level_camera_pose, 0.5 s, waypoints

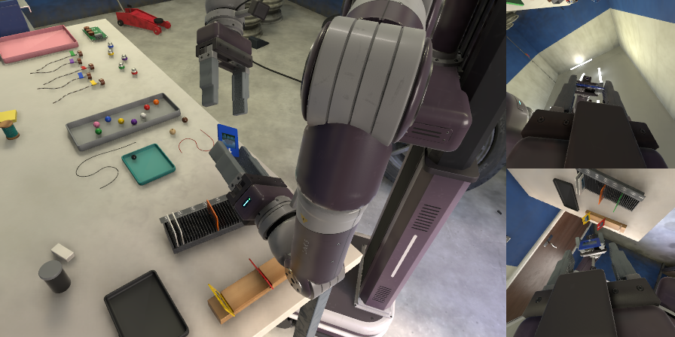R -40 329 508, 3 65 -76, 62 59 52, 66. L -29 378 432, -53 -16 83, -61 -61 -51, 49. Camera 559, 1 69 73, 100 -2 0
R490582377503565424562559552066 L493595358447484583439439449049

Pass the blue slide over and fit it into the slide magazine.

L492595359447484583439440449044
